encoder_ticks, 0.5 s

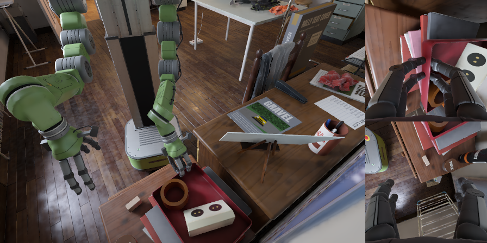R joints 0 35 32 48 132 141 126, 666 -167 301, 10 11 -99, 99 3 11, 126, tips 18 -74 147, 18 74 147, -18 74 147, -18 -74 147. L joints -15 14 16 67 135 88 17, 647 126 114, 46 20 -87, 78 38 50, 0, tips 18 7 146, 18 -8 146, -18 -8 146, -18 7 146. Torso joints 635. Camera 1008 66 784, -68 12 -72, 22 98 -4
2046,2447,2415,2600,3553,3652,3484,126,18,-74,147,18,74,147,-18,74,147,-18,-74,147,1875,2212,2232,2806,3585,3046,2238,0,18,7,146,18,-8,146,-18,-8,146,-18,7,146,635

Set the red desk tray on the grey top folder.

2046,2446,2417,2601,3552,3654,3484,126,18,-74,147,18,74,147,-18,74,147,-18,-74,147,1885,2205,2227,2809,3610,3028,2234,0,18,-18,130,18,25,125,-18,26,124,-18,-29,119,635
